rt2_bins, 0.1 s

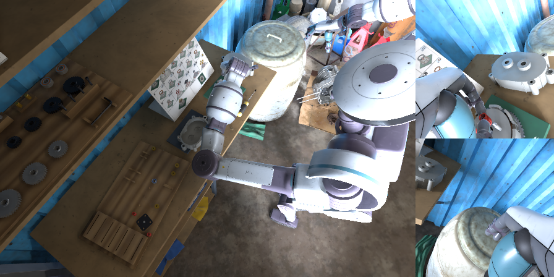R 299 -654 151, -1 0 -100, 94 -35 0, 119, tips 21 -14 152, 30 130 154, 6 130 155. L 655 -243 115, 1 0 -100, -76 65 0, 1, tips 24 -42 133, 27 -73 135, 9 -55 79. Base. Camera 324 556 1185, 23 -37 -90, -89 -44 -5

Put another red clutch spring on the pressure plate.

0 128 128 128 128 128 128 0 128 128 128 128 128 128 128 128 128 128 128 128 128 128 128 255 128 128 128 128 128 128 128 128 128 128 128 128
